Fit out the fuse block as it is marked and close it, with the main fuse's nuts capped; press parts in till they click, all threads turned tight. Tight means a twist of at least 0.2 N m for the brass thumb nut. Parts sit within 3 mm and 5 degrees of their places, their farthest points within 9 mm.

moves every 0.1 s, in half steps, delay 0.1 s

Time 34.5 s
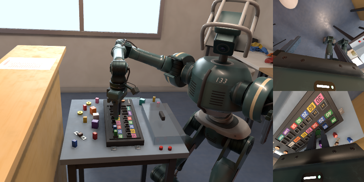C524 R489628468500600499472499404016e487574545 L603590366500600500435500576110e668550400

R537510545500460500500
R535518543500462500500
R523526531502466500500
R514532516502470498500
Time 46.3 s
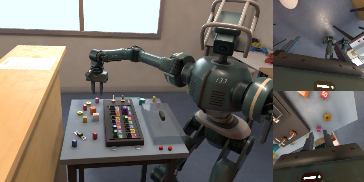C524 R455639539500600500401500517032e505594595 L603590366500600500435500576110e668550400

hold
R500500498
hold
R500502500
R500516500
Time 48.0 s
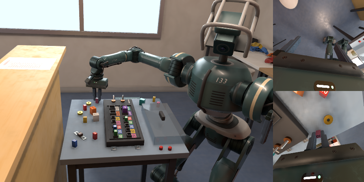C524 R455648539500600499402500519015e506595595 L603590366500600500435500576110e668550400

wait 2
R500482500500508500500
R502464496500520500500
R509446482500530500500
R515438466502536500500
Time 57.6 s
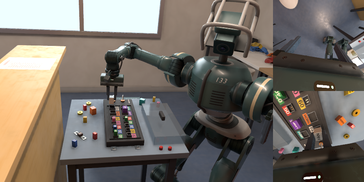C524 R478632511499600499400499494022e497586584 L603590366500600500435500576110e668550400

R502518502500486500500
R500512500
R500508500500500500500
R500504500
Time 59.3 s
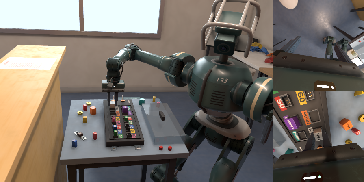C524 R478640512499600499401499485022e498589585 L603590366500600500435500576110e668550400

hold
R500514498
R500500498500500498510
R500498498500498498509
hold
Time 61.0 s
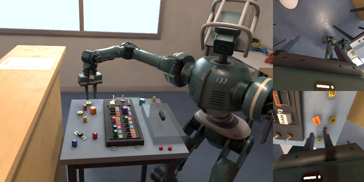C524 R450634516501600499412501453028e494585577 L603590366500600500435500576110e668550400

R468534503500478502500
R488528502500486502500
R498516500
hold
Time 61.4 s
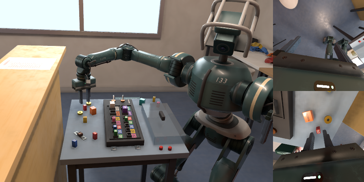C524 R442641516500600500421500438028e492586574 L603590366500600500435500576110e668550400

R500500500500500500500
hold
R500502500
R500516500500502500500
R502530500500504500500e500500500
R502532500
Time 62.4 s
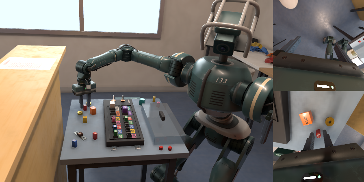C524 R442647516500600500421500439028e492587574 L603590366500600500435500576110e668550400

R500500500500500500471
hold
hold
hold
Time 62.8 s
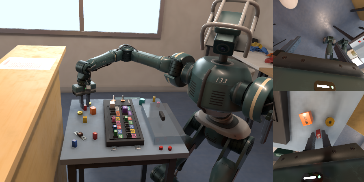C524 R442648516500600500421500439017e492587574 L603590366500600500435500576110e668550400

hold
hold
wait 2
R500482500500504500500
R504462498500510500500
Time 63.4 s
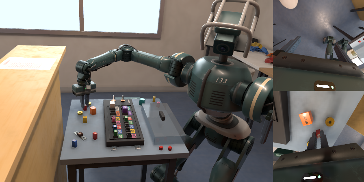C524 R442647516500600500420500440012e492587574 L603590366500600500435500576110e668550400

R518442491500514500500
R535434483500516500500
R555440472500518500500
R571452464500518500500
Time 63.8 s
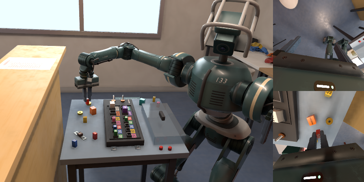C524 R447635514500600499414499448012e492585575 L603590366500600500435500576110e668550400

R583464458500518500500
R587474457500518498500e502484498
R587484457500518498500e500484494
R589488455498518498500e498484490
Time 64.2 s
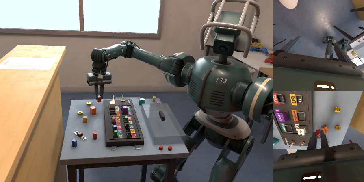C524 R462629506499600500409499458012e493582575 L603590366500600500435500576110e668550400

R591494455498518498500
R591498455500518500500
R587504455500518500500
R583512456500518498500
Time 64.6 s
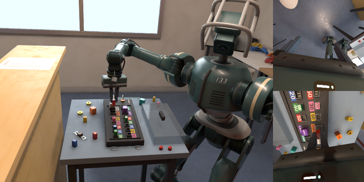C524 R484627496499600499404499472012e492579572 L603590366500600500435500576110e668550400

R567526466500518498500
R547536475498518500500
R522536489
R508526496
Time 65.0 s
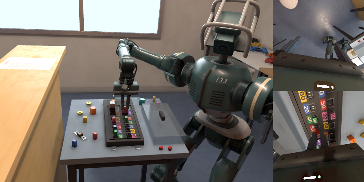C524 R496633489500600499401499484012e490578565 L603590366500600500435500576110e668550400

R500514500
Re502494500
hold
hold
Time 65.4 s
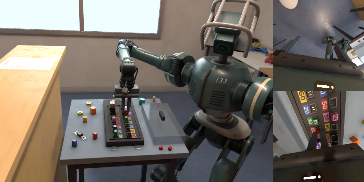C524 R496636489500600499401500484012e490578565 L603590366500600500435500576110e668550400

R500506500
R500512500502502498500
R500520500
R500524500500500500500
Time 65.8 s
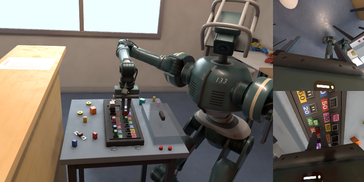C524 R496637489501600500401500485012e490578565 L603590366500600500435500576110e668550400

R500528500
R502530500
R500530500
R500528500
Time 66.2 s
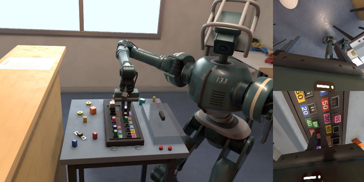C524 R496641489499600499401499485013e489580564 L603590366500600500435500576110e668550400

R500528500
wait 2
R500514500
R500500500500500498510
R500498500500500498509
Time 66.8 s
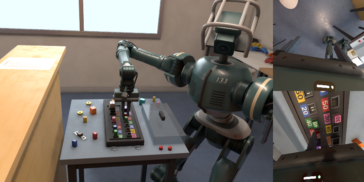C524 R496641489500600500401500485012e489580564 L603590366500600500435500576110e668550400

hold
hold
R500496500
R500480498500496500500
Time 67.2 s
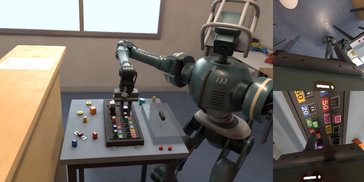C524 R496641489501600500401501485021e489580564 L603590366500600500435500576110e668550400

R496464494500492500507
R477460475500482502500
R455468453500472500500e493478456
R442482434500468500500
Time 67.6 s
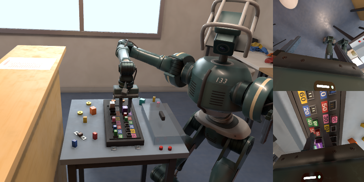C524 R496636488501600500402500481028e489578563 L603590366500600500435500576110e668550400

R434492428500466500500
R430500426500466500500
R430504424500466502500
R430510424500466502500
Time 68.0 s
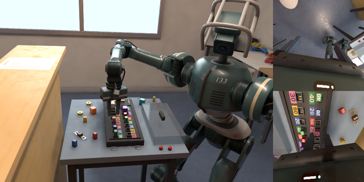C524 R481632472501600500410501456028e487576548 L603590366500600500435500576110e668550400

R434518428500466502500
R446532442498466500500
R461538457498466500500e503516450
R479534477500476502500e503512474
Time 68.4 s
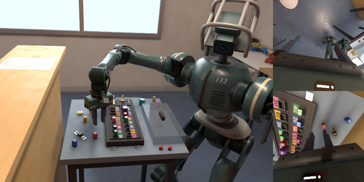C524 R468635458501600500424501435028e487579531 L603590366500600500435500576110e668550400

R492526492500484502500
R500516500
hold
R500500500
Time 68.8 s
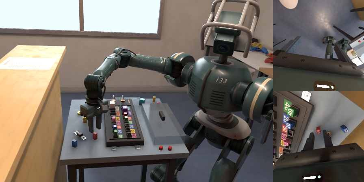C524 R466641455501600500433500425028e487581527 L603590366500600500435500576110e668550400

hold
R500502500
R500516500
R500532500498502500500
R500534500
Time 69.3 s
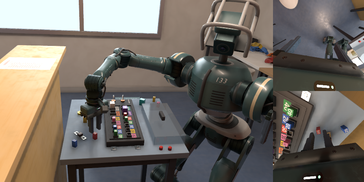C524 R466642455500600500433500426028e487582528 L603590366500600500435500576110e668550400

R500524500500500500500
R500512498
hold
hold
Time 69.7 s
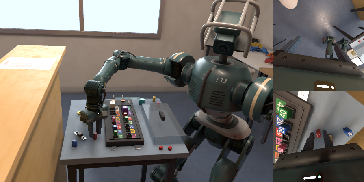C524 R466647455500600499433500426028e486584527 L603590366500600500435500576110e668550400

R502500500500500500471
hold
hold
hold
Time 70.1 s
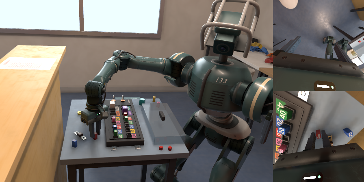C524 R466648455500600499433500426017e486584527 L603590366500600500435500576110e668550400

hold
hold
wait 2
R500486500500506500500
R500470502500514500500
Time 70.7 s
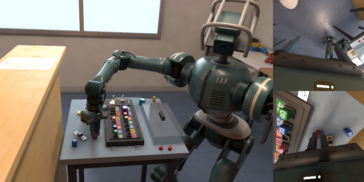C524 R466648455500600499433500426012e486584527 L603590366500600500435500576110e668550400

R504454504500524500500
R512446508500532500500
R523444519500538500500
R535446527500538500500
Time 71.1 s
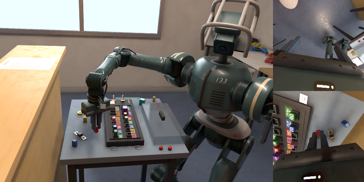C524 R467639456500600499422500437012e487580529 L603590366500600500435500576110e668550400

R547460533500538498500
R555474538500538498500e503476546
R559488542500538500500e503480548
R555498542500536500500e503488544
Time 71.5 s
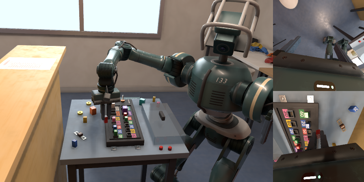C524 R478630463500600499407500465012e487575538 L603590366500600500435500576110e668550400

R541514529500530498500
R522528515502524498500
R510530506502514498500
R502522502
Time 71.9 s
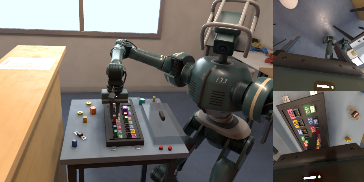C524 R485633469500600499401500483012e487574545 L603590366500600500435500576110e668550400

hold
R500504500
hold
R500500500
hold
R500506500
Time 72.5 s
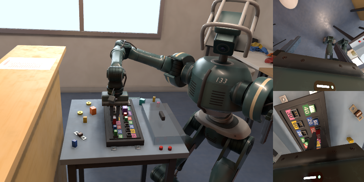C524 R485636469501600499401501485012e487575545 L603590366500600500435500576110e668550400

R500512498
R500520500500500502500
R500526500
R500528500
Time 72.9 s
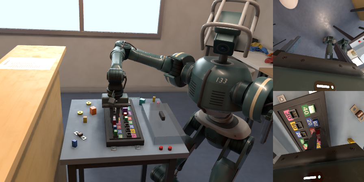C524 R485639469500600499401500485012e487576544 L603590366500600500435500576110e668550400

R500530500
R500534500500500498500
R500534500
R500530500
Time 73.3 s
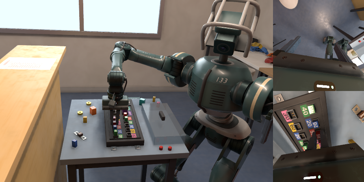C524 R485641469499600499401499485012e486577544 L603590366500600500435500576110e668550400

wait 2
R500514500
R500502500500500498510
R500498500500500500509
hold
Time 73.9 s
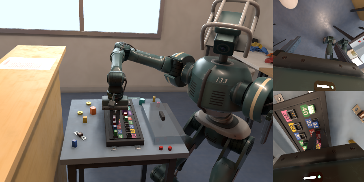C524 R485641469500600499401500485019e486578544 L603590366500600500435500576110e668550400

hold
R500496500
R498480500498502498500
R494464496498506498510
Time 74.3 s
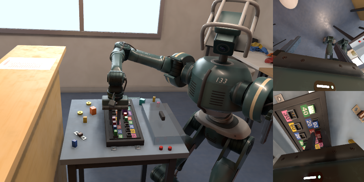C524 R485640469500600499401500485021e486577544 L603590366500600500435500576110e668550400

R471460477494516500500
R447468458492524500500e503486472
R430480446490528500500
R420490438490530502500
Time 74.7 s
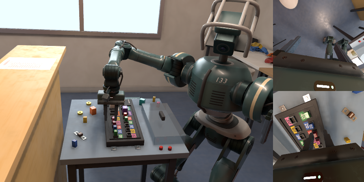C524 R479633464501600495400500495031e487575542 L603590366500600500435500576110e668550400

R416500435490530502500
R414504435490530502500
R416512435490528502500
R418518438490530504500
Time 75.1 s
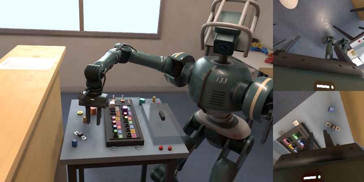C524 R464632453499599489401501514031e487577529 L603590366500600500435500576110e668550400

R431530450490530506500
R451536465490528506500
R473536479492520504500
R488528490494514504500
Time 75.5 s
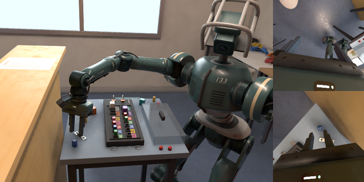C524 R448637441494598482407501537031e489583516 L603590366500600500435500576110e668550400

R498516498
hold
hold
hold
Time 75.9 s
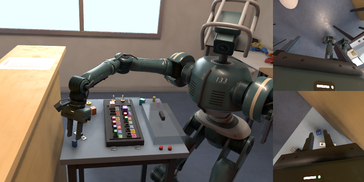C524 R447641440491598480410500543031e489584516 L603590366500600500435500576110e668550400

R500514500
R500530500
R502534500
R502524500
R500510500
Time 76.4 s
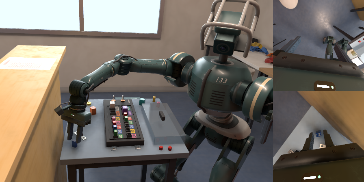C524 R447646440491598480410500543031e489587516 L603590366500600500435500576110e668550400

R500506500
R500502500
hold
R500500500500500498468
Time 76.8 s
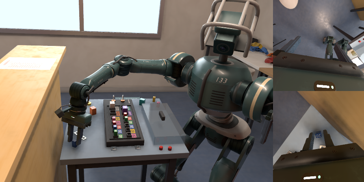C524 R447647440491598480410500543031e489587516 L603590366500600500435500576110e668550400

hold
R500500500500500500500
hold
hold
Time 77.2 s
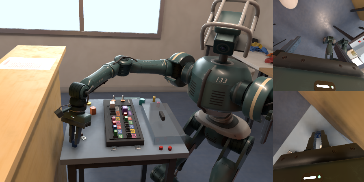C524 R447647440492598480410501543016e489588516 L603590366500600500435500576110e668550400

hold
R500482500500508500500
R504462504500518500500
R516442512500526500500e499458522
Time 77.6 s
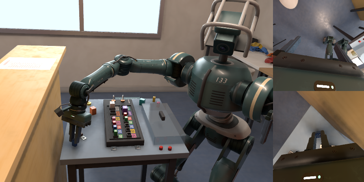C524 R447645440491598481411501546015e489587516 L603590366500600500435500576110e668550400

R531434521500532500500e499446536
R553438532500534500500
R571450542500536498500
R579466548500536498500
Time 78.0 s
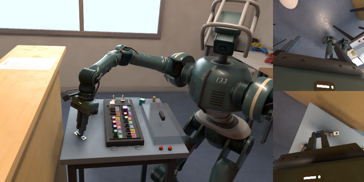C524 R455632445486598483424501565015e489577524 L603590366500600500435500576110e668550400

R583476550500536498500
R586484553502536498500
R586488553502536498500e509468548
R586494553500534498500
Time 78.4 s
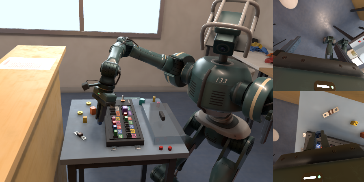C524 R473627456483598487444501583015e489569537 L603590366500600500435500576110e668550400

R588498553500534498500
R588506553502536498500
R583514548502536500500
R565526538500536500500
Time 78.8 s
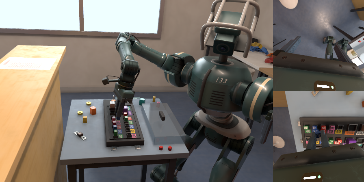C524 R489627465481598491463501593015e491565545 L603590366500600500435500576110e668550400

R543536525500532498500
R524536513500522498500e498500492
R508528504e500500492
R500514500
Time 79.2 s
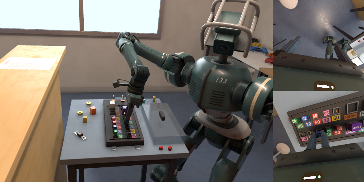C524 R499634471479598496485501599015e491564545 L603590366500600500435500576110e668550400

hold
hold
hold
R500506500502500500500
R500512500
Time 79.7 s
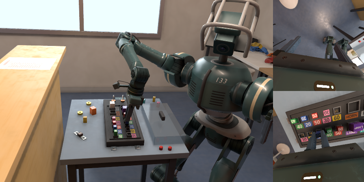C524 R499635471479598495485501599015e491564545 L603590366500600500435500576110e668550400

R500520500
R500524500
R500528500
R500530500
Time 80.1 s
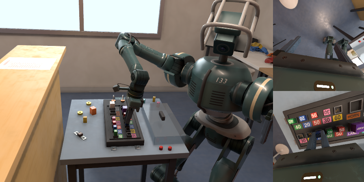C524 R499638471480598496485500599015e490566544 L603590366500600500435500576110e668550400

R500532500
R500534500
R500530500
hold
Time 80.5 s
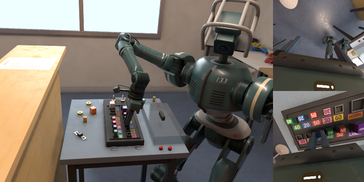C524 R499640471478598496485501599015e490566543 L603590366500600500435500576110e668550400

hold
R500514500
R500502500500500498510
R500498500
hold
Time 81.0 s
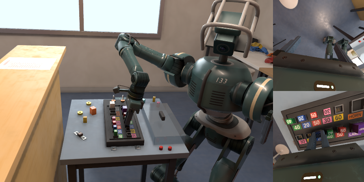C524 R499641471479598496485501599019e490567543 L603590366500600500435500576110e668550400

hold
R498496500
R498482500
R496468498500504498500
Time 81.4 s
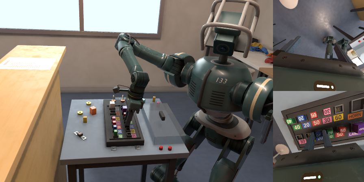C524 R499640471479598496485501599025e490567544 L603590366500600500435500576110e668550400

R478462493500514496500
R456464491502526494507
R436474486502532492500
R427486482500534492500e498500484
